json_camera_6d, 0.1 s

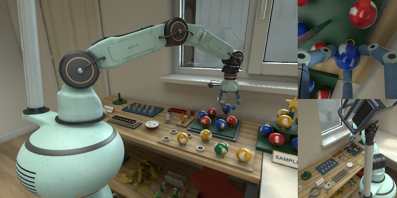R 408 41 918, 3 95 31, 71 -24 66, 44, tips 0 -30 146, 26 15 146, -26 16 146. Base. Camera 450, -4 -95 -32
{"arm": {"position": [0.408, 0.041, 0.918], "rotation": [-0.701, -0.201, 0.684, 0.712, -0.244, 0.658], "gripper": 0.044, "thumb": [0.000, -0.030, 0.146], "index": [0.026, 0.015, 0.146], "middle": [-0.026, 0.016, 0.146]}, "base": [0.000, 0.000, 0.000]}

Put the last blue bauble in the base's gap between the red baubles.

{"arm": {"position": [0.412, 0.059, 0.930], "rotation": [-0.698, -0.202, 0.687, 0.715, -0.252, 0.652], "gripper": 0.029, "thumb": [0.000, -0.015, 0.141], "index": [0.011, 0.006, 0.140], "middle": [-0.009, 0.005, 0.139]}, "base": [0.000, 0.000, 0.000]}
